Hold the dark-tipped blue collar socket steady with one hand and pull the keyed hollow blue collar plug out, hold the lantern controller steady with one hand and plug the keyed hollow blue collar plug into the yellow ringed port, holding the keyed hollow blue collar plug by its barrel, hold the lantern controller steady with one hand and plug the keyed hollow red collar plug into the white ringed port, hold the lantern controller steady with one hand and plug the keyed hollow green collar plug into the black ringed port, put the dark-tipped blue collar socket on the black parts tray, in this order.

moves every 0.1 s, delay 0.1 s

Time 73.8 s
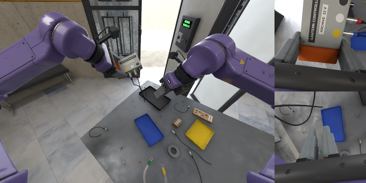C544 R524579319462590523585523548015e616558276 L483557342546570555532545417072e388553281 E500544

R551573489493501483500e521526479
R550573485492501484500e520525477
R550572481492500484500e518524476
R550571478491499485500
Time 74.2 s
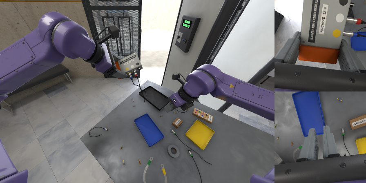C544 R540602316479596516588512545015e623565268 L483557342546570555532545417072e388553281 E500544

R548570475490498485500
R546568473490497486500
R539565475491497489500
R530559479493498491500
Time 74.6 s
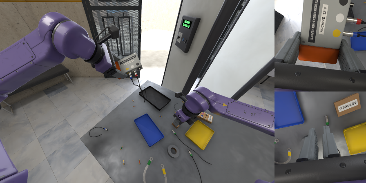C544 R555625308494600506589503546015e628572260 L483557342546570555532545417072e388553281 E500544

R519547485495499494500
R510534491
R504520496
hold
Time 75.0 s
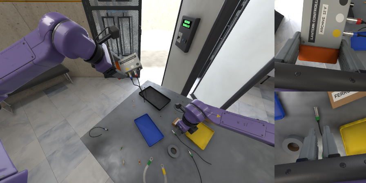C544 R561639304500600500588500547015e630577256 L483557342546570555532545417072e388553281 E500544

hold
hold
hold
R499504500500500500508
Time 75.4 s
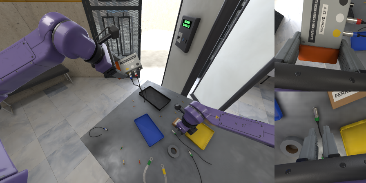C544 R562641304500600500588500547015e630577256 L483557342546570555532545417072e388553281 E500544

R497509500
R496516501500501500500
R495522501
R496525501
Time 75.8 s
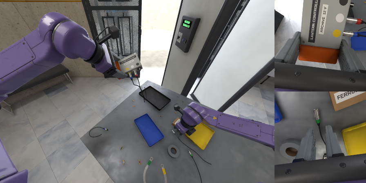C544 R561644304500600500588500547023e630578257 L483557342546570555532545417072e388553282 E500544

R497524501
R498518500
R500511500
R500506500
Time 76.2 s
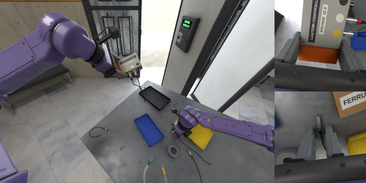C544 R560651304500600500589500546023e629579260 L483557342546570555532545417072e388553281 E500544

hold
hold
hold
R500501500500500500477 L498502499497499498500
L496504498494496497500
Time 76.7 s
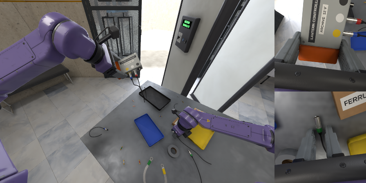C544 R560652304500600500589500546023e629579260 L483557342546570555532545417072e388553282 E500544

L494505497491494496500
L494505496491494495500
R500500500 L495504497493495496500
R500498500
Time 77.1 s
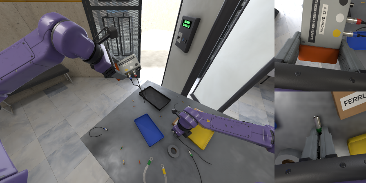C544 R560652304500600500589500547009e629579260 L482559341545572552537538415072e388554281 E500544

R500490499
R500479499
R500462499
R500448500 L500499499500500500500
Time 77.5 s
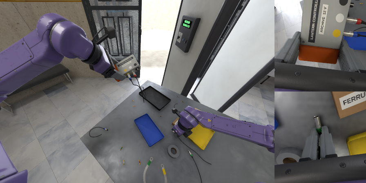C544 R560649304500600500589500546009e629579259 L481559341546573551540534415072e387554281 E500544

R500438500
R499431500
R496429500501500500500e498485502
R492429501502500500500
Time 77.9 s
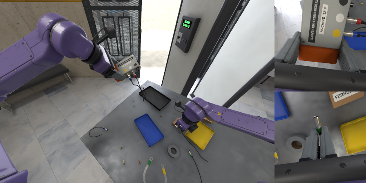C544 R560632305500600501589500546009e630574257 L481559341545573551540534415072e387554281 E500544

R481432505507498501500
R468435509512496501500
R455438513517495502500
R446440516520493503500
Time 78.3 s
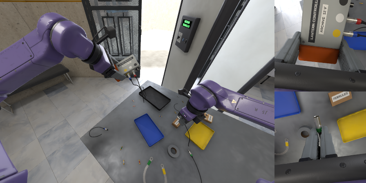C544 R555610306499600507588497548009e627568261 L481559341545573551540534415072e387554281 E500544

R440441518522492505500
R437442518522491506500
R436442518522490508500
R435442517521490509500
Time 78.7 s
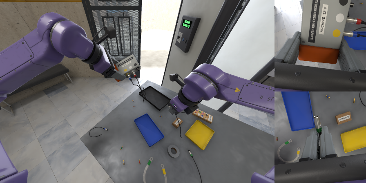C544 R541594311496597526585490552009e619557271 L481559341545573551540534415072e388554281 E500544

R435441516520489510500
R434441516519488511500
R435442516518487512500e465482522
R437444517516487512500e465486521
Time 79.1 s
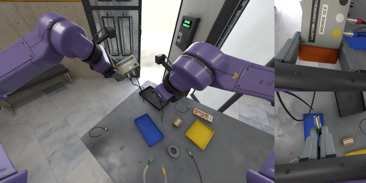C544 R518574317483587547579484559009e608548279 L481559341545573551540534415072e387554281 E500544

R444451519513490510500
R453459520509492508500
R465470518
R477480515503497503500
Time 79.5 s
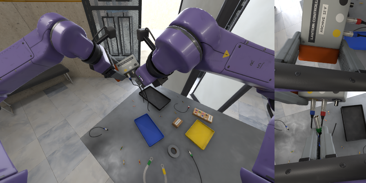C544 R502559322469577555574483565009e597543285 L481559341545573551540534415072e387554281 E500544

R487489510
hold
hold
hold
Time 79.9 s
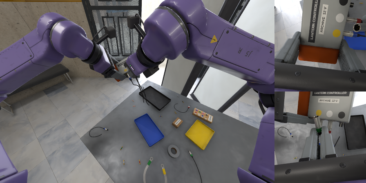C544 R495553327465574557572483567009e592541287 L481559341545573551540534415072e388554281 E500544

R500500500
hold
R501500500500500500507
R507498499501497497500 L501498498501501500500
R515495497502493492500 L502497496502502501500
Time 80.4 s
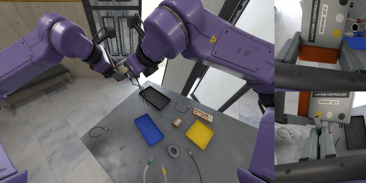C544 R494553327465574557572483567009e592541287 L481559341545573551540534415072e388554281 E500544

R528491496504487484500 L505495493505504502500
R540488496506481476500 L507494491507505503500
R547488499507477469500 L509493488509507504500
R549490504507475465500 L510492487509508504500
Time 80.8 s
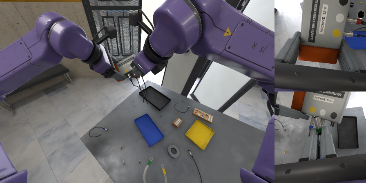C544 R500551327467576556564474572009e596540284 L482559340546573551538537415072e388553281 E500544

R546495511507475463500 L510491487510508504500
R540500517506475461500 L509491487510508504500
R531506521506477461500 L509492487510508504500
R521511522505479462500 L508492488509508504500
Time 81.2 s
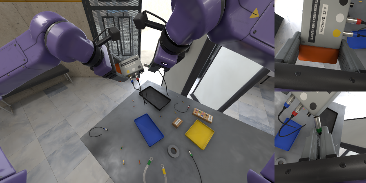C544 R516549329484582556523448582009e599535277 L485556336547569555528548417072e387552280 E500544

R508513519505483469500 L507493490508506503500
R495513514503486478500 L506495492506505502500
R486510508501487492500
R481507503498486506500 L502498497
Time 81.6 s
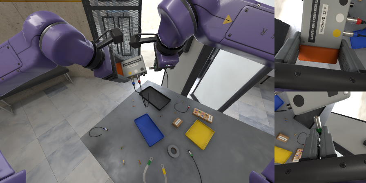C544 R520552335502581558487443581009e595531275 L488554332548566558519557420072e387551279 E500544

R484505500495482519500
R489503499493479527500
R494502499491477533500
R496501499491476535500
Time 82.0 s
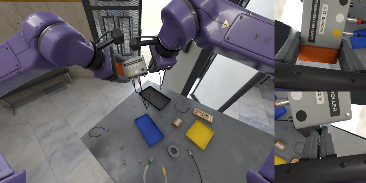C544 R515554336482582554479443580009e599537279 L488554332549565558518558420072e388551279 E500544

R497500499491475536500
R497499499491475536500
R497498499490475537500e524560503
R497498499490475537500
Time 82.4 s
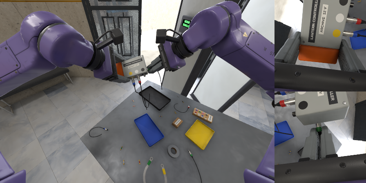C544 R513555336441573535478443580010e611555280 L488554332549565558518558420072e387551279 E500544

R498498499490475536500
R498498500491477534500
R499498499493481529500
R500497500494486522500
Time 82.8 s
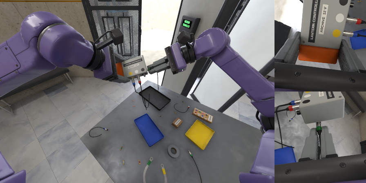C544 R512555335414550512478444580010e615571282 L488554332549565558518558420072e387551279 E500544

R502497499496491514500
R504498499
R508499500
R514499502500500502500 L500499499500499500500
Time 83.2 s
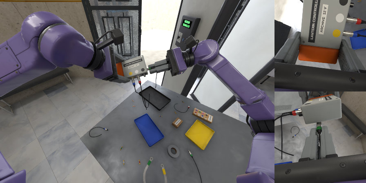C544 R513554335404528495479443580009e615579283 L488554332549565558518558420072e387551279 E500544

R518502504501502504500 L500502499496495499500
R519505504501505507500 L501505498492490496500
R515509501501510510500 L502510497485483493500
R509512499501515512500 L503514496480476490500
